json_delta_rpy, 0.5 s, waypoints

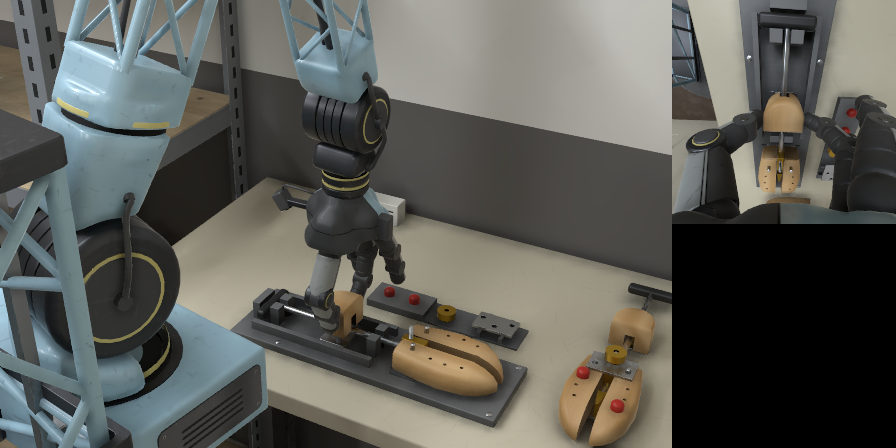R 440 -8 69, 1 2 -100, 99 16 2, 48, tips 0 -37 176, 30 100 174, 0 34 178, -30 100 174. Camera -390 -672 795, 67 55 -49, 63 -78 -1

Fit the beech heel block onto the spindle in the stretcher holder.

{"arm": {"position": {"x": 0.0, "y": -0.1, "z": -7.8}, "grip": 0.22, "thumb": {"thumb_x": 0.0, "thumb_y": 16.6, "thumb_z": -3.9}, "index": {"index_x": 0.0, "index_y": -0.3, "index_z": 0.2}, "middle": {"middle_x": 0.0, "middle_y": -24.0, "middle_z": -7.0}, "ring": {"ring_x": 0.0, "ring_y": -0.3, "ring_z": 0.1}}}
